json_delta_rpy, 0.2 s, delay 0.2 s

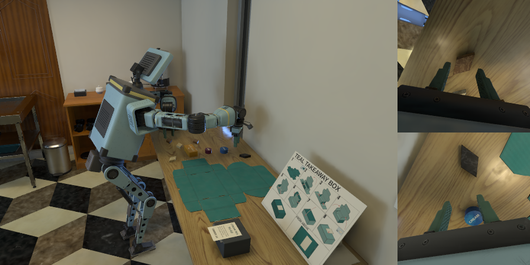R 555 -507 73, -1 0 -100, -78 -62 0, 52. L 261 -131 49, 1 1 -100, 99 15 1, 52. Base. Camera -517 -1827 880, 47 79 -40, 86 -51 0

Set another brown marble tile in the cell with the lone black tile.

{"right": {"position": {"x": 5.0, "y": -19.9, "z": -12.4}, "rotation": {"roll": -0.1, "pitch": 0.1, "yaw": -5.6}}}
